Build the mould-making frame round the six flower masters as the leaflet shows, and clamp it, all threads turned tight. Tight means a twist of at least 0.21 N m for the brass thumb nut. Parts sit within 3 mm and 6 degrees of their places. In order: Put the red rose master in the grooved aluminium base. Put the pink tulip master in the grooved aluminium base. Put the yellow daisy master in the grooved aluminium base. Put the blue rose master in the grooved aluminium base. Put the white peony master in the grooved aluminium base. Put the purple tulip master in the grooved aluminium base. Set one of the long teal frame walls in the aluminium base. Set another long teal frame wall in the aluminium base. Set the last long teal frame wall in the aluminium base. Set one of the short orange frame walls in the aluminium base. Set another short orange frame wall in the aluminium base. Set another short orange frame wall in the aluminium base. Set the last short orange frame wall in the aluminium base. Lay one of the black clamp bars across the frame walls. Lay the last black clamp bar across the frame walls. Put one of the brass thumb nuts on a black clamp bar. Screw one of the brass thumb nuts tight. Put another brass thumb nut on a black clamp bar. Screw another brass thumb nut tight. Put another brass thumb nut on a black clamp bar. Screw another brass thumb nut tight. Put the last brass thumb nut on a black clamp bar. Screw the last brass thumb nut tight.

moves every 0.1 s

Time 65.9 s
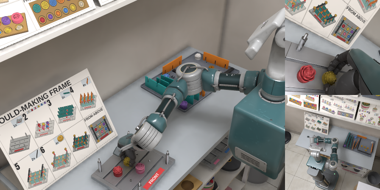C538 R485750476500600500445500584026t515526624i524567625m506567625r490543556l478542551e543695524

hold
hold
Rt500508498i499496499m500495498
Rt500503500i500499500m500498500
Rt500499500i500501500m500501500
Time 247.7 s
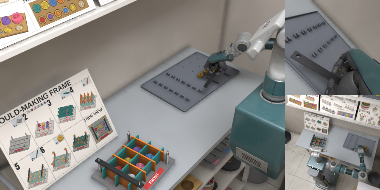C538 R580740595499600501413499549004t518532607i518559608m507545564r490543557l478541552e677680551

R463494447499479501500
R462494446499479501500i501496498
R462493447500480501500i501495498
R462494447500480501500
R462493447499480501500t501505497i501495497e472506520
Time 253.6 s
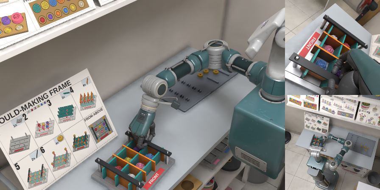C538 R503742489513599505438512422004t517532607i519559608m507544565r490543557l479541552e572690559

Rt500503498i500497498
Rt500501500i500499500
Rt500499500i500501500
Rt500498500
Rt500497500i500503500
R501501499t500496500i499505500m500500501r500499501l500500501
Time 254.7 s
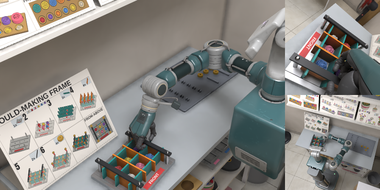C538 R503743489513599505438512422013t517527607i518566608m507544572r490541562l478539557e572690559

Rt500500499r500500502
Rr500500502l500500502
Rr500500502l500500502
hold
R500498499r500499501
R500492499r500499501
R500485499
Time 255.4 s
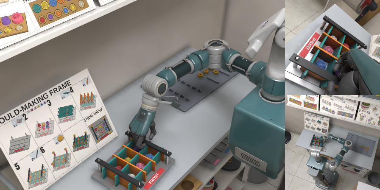C538 R503741489513599505438512422013t517527606i518566608m507544574r490540566l479539560e572689559

R500482498
R500483498
R500490498
hold
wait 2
Rt500498504i499504505m499499504
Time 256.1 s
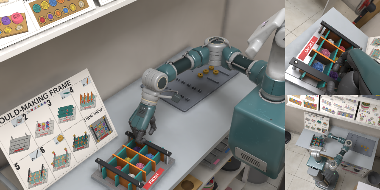C538 R503735489513599505438512422013t517527606i518566608m507544574r490540566l479539560e572686559

Rt501488514i500516515m499505523
Rt500474518i502530516m498528544
Rt499467512i505531509m496552543
Rt499474503i506520501m500554525
Rt498487498i505509498m503533505
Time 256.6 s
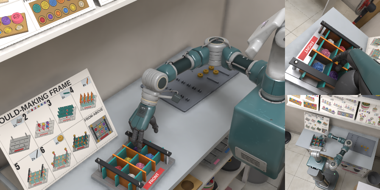C538 R503735489513599505438512422090t517492624i521603625m503591626r490540566l479539560e572686559

Rm503515499
Rt499499500
Ri500503499m501503500
hold
hold
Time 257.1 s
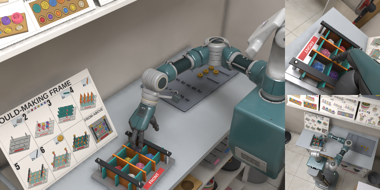C538 R503735489513599505438512422096t515488623i524604625m506606625r490540566l479539560e572686559

hold
hold
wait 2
R501488500t500506501i500498500m500497500e500492501
R503478504t500511501i500492500m500492500e504485504
R509476517t499515501i500489500m500487500
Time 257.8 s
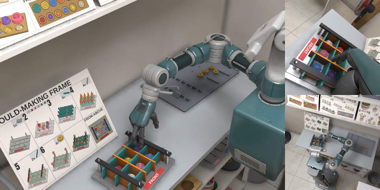C538 R504730490513599505439512422087t516497624i523597626m506600625r490540566l479539560e572683560

R516481531499501500500t499513500i500491499m500487500
R523490544499504501500t500512500i500491500m500487501
R526496550500507502500t500513500i500488500m500488500
R528501553500508502500t500513500i500488500m500488500e556503521
R529503555500507501500t500505500i500489500m500488500e555502516
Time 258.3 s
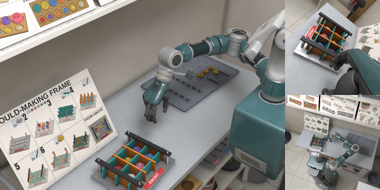C538 R516726515510599503431509428048t515517624i523580625m506580625r490540566l479539560e594683570

R529504556500507501500t500502500i500495500m500495500e556504512
R529504556500506501500t500502500i500495500m500496500e554505508
R529504556500506501500t500503500m500498500e551505504
R529503556500506501500t500501500i500499500e548502501
R530503556501506502500t500506499i500496499m500496499r500500498l500500498
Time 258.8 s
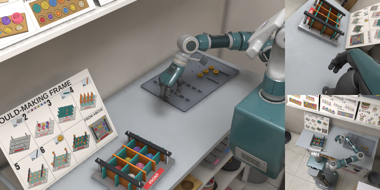C538 R531728544508600501423507436039t515519624i523574625m506573625r490540566l479539560e622684574

R530503556501506502500t500502500i500499500m500499500r500501500l501500500
R529503556500506501500t500500501m500501500r500500501
R529504557500506501500t500498500r500500501l500500501
R529504557500506501500t500499500m500501500e528497494
R529503556500506501500
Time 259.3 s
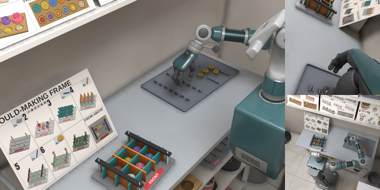C538 R547730574504600500417504445038t515520624i523573625m506574625r490540566l479539560e640685571

R529502556501506501500
R530503555501506501500
R530503556501506502500
R529504555500507502500
R527506552500507502500
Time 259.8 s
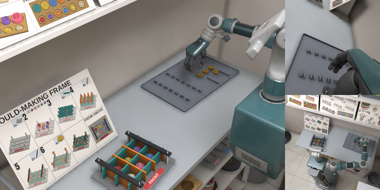C538 R562732604501600500411501455038t515520624i523573625m506574625r490540566l478539560e646686569

R524509546500507501500
R521515539501505501500e490503504
R517521531501502500500e487503504
R510524518
R503522506
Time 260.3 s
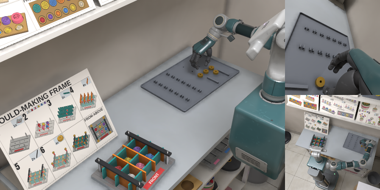C538 R570742620500600500408500460038t515520624i523573625m506574625r490540566l478539560e642688570

R501514499
hold
hold
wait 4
R499498498
hold
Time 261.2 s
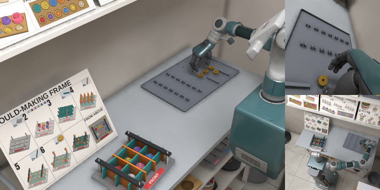C538 R570745620500600500408500460038t515520624i523573625m506574625r490540566l478539560e642689570

hold
hold
R500506498
R500513497
R501518497
R501517498
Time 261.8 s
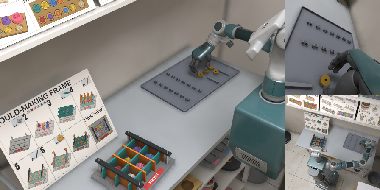C538 R570749620500600500408500460038t515520624i523573625m506574625r490540566l478539560e641691570

R501515498
R500512498
R500507498
hold
hold
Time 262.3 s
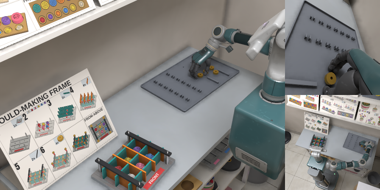C538 R570755620500600500408500460038t515520624i523573625m506574625r490540566l478539560e641693570

Rt500503500i500497500m500498500
Rt500505500i500495500m500495500
Rt500505500i500495500
Rt500505500i500495500m500495500
Rt500504500i500495500m500495500
Rt500505500i500495500m500495500
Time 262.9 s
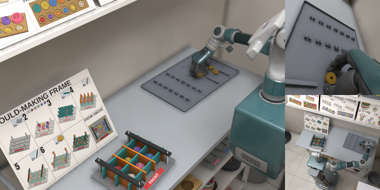C538 R570754620500600500408500460024t515527625i523565626m506567625r490540566l478539560e641693570

Rt500500499i500495500m500495500
Rt500507498i500496499m500497499
Rt502523493i499490497m500491496r500500497l501500498
Rt504536485i498485494m499486493l501500497
Rt505538483i497482493m499483492r500500497
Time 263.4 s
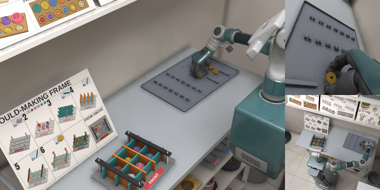C538 R570754620500600500408500460019t515530624i524563626m506564625r490540564l479539558e641693570

Rt504537483i496480492m499482491r500500497l501500497
R500498498r500500497
R500494498r500500497l500500498
R500490499r500500497l500500498
R500486499
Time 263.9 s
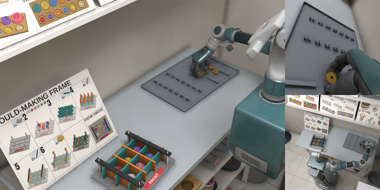C538 R570753620500600500408500460018t515530624i523563626m505564625r490540560l479539554e641692570

R500485499r500501498l500501498
R500489498
hold
Rr499501499l500501499
hold
R500498498
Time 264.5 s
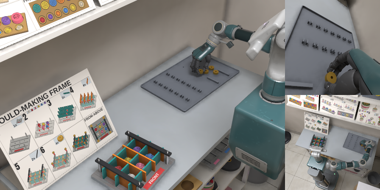C538 R570749620500600500408500460018t515530624i523563626m505564625r490541557l478541552e642691570

R500490498r500501499l500501499
R500480499
R500474499
R500473497
R498472495
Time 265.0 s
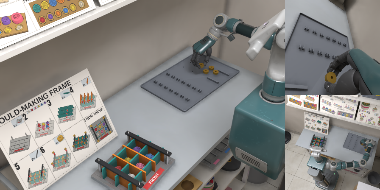C538 R570739619500600500408500460018t515530624i523563626m505564625r490542556l478542551e643688570

R494472490e502489500
R486476479
R478481468500499500500
R471488458500494500500t503536483r500501499
R467492453499489500500
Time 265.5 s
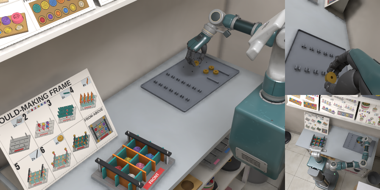C538 R560729606500600500411500455018t515530624i523563626m505564625r490543556l478542551e644685570

R465496450499488500500
R464497448500490500500e486499504
R464497447500491500500
R463496447499491500500
R463497447499492500500
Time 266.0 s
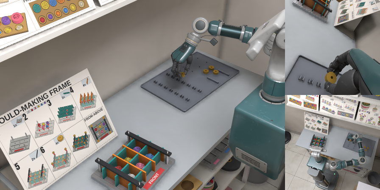C538 R541728579501600499420500440018t515530624i523563626m505564625r490543555l478542551e636685572

R463497447500492500500
R464497447500492501500e468499504
R463497447499491501500e465497503
R464497447499491500500
R463497447500492500500
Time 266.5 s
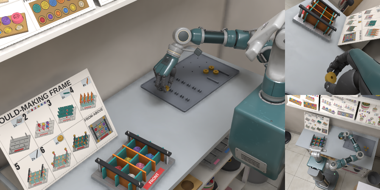C538 R522727553501600499430500428018t515530624i523563626m505564625r490543555l478542551e619685574

R463497447500492500500
R464497447500492501500t502536484i498479491
R464498447500492501500e453498491
R464498447500492500500e450498487
R463497447500491500500e448498483
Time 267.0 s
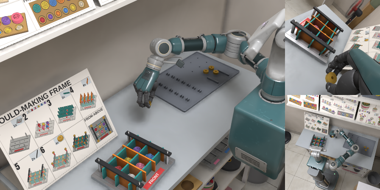C538 R503726526502600499441500419017t511530624i526560624m505564625r490543555l478542551e594685570

R463497447499491500500t507536483i495483493m500481491e450498480
R464497448499492501500
R464497447500492501500
R464497447500492501500
R463498447500492500500e452497462
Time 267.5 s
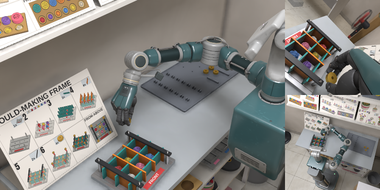C538 R484724500502600498454499411017t512530624i524561625m504564625r490543555l478542551e568684556

R464498447500492500500
R464497448500491500500t508536483i497481492
R467500450500490500500e459492449
R469502454500489501500e463490446
R473507460500493501500
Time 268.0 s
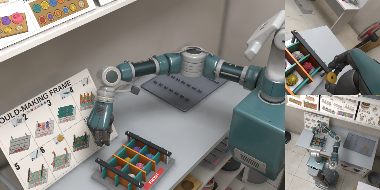C538 R466725475503600499471500404017t513530624i526561625m504564625r490543555l478542551e545681531

R478514466500497501500
R486519479
R494519491
R500512499
Rt508536483i494480491
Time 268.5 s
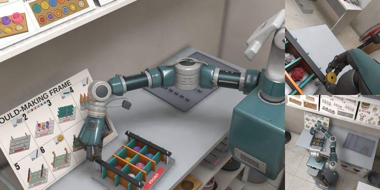C538 R460733467503600499471499404017t513530624i526561625m504564625r490543555l478542551e539685518

hold
hold
Rt504537483i498480492m501483492
hold
R502500500
